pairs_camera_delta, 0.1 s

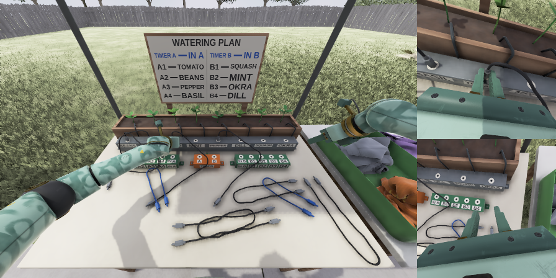R 425 2 550, -16 30 94, 94 -24 24, 34. L -187 0 716, -1 -14 99, 100 1 1, 13. Base. Head 0 43. Camera 575, 0 -73 -68

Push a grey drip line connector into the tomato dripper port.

R: position x=+0 y=-1 z=+2 rotation rx=-0.1 ry=+0.0 rz=+0.0 | L: position x=-1 y=+9 z=+9 rotation rx=-1.3 ry=+0.0 rz=+0.0 grip=-13 | base forward=+0 left=+0 turn_left=+0.0
